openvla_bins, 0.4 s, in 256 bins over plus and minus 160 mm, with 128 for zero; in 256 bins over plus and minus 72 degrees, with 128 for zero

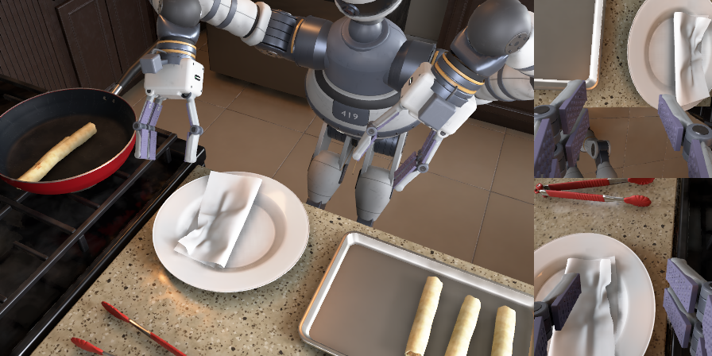R -161 -43 814, -8 100 -1, -94 -8 32, 70. L 168 -24 729, -46 67 58, -85 -52 -8, 60. Camera 1606, 0 -71 -70

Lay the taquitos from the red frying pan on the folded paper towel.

78 112 142 137 125 138 150 128 128 128 128 128 128 128
